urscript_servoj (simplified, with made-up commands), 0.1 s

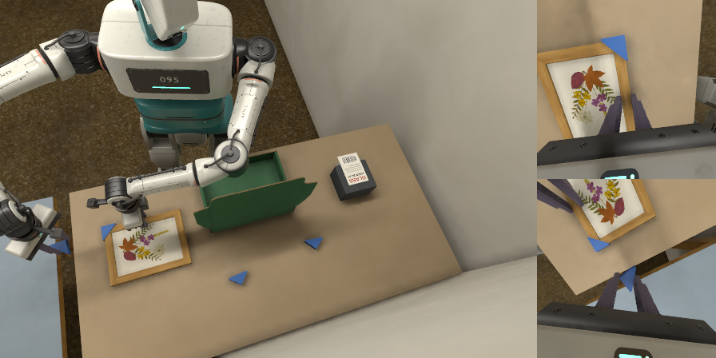R joints 97 54 -103 88 -86 82 -34, 506 -331 948, 0 0 -100, 92 -38 0, 33. L joints 79 -11 -95 68 81 -83 4, 417 -128 871, 0 0 -100, -97 -25 0, 22. Torso joints 401. Base. Camera 746 158 1959, -40 11 -91, 5 99 10
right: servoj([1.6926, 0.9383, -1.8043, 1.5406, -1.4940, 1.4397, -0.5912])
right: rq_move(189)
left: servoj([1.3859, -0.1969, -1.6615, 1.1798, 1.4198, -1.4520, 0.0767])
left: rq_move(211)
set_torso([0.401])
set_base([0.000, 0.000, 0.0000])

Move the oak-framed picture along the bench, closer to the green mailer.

right: rq_move(216)
left: servoj([1.3860, -0.1962, -1.6609, 1.1806, 1.4205, -1.4524, 0.0760])
left: rq_move(147)
set_base([0.000, 0.000, 0.0001])
